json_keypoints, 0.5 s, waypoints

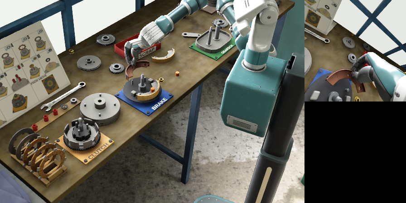R 566 -142 974, 0 0 -100, 89 -45 0, 0, tips 14 42 123, 24 56 125, 6 56 124, -10 43 56, -22 42 51. Base. Camera -76 1145 2044, 29 -69 -67, -91 -42 3
{"arm": {"points": [565.6, -141.5, 1094.4, 556.9, -137.0, 974.4, 574.8, -146.0, 974.4], "thumb": [14.4, 42.4, 123.5], "index": [23.9, 55.8, 125.4], "middle": [6.2, 56.1, 124.1], "ring": [-10.3, 42.7, 56.0], "little": [-22.0, 41.8, 50.6]}, "base": [0.0, 0.0, 0.000]}

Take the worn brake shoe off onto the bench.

{"arm": {"points": [603.5, -240.8, 1049.9, 596.3, -234.2, 929.9, 610.4, -248.3, 929.9], "thumb": [24.1, 88.8, 88.6], "index": [17.3, 27.5, 109.8], "middle": [4.4, 32.9, 109.9], "ring": [-10.5, 42.8, 55.9], "little": [-21.4, 41.4, 51.3]}}
